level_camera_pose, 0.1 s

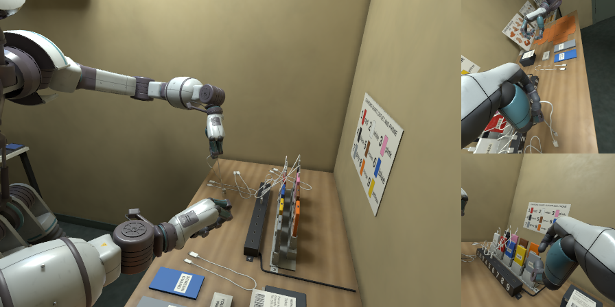R -22 496 580, 45 70 56, 74 -64 21, 9, tips 24 38 134, 26 79 136, 9 54 93. L -58 483 964, 0 100 0, -29 0 96, 0, tips 24 -49 133, 28 -66 135, 9 -56 79. Base. Camera 718, 1 44 90, 100 -2 0
R494624395545570556574436521009t500500500i500500500m500500500 L485621491500600500471500596000t500500500i500500500m500500500 B500500500

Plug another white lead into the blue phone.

R494624395544570556574436521009i500499500m500500499 L487627485t500496498i500504498
